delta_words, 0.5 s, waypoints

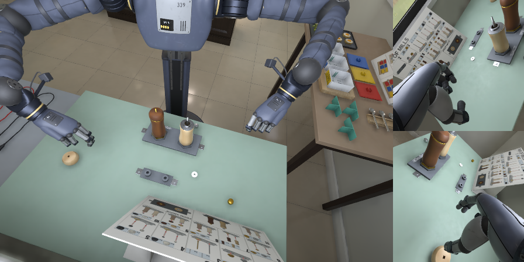R -356 587 339, 0 100 0, 96 0 -28, 75, tips 15 2 124, 24 92 126, 6 92 125, -10 40 66, -22 39 60. L 251 519 379, 0 100 0, 76 0 66, 25, tips 16 -19 107, 16 -75 107, 6 -43 74, -10 -41 66, -21 -39 60. Base. Camera 711, 7 83 55, 100 -9 0

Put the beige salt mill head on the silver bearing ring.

R left 67 down 67 near 27 cw 23 open 1t500500500i500500500m500500500r500500500l500500499 L down 1t500500500i500500500m500500500r500501499l500500500 B500500500
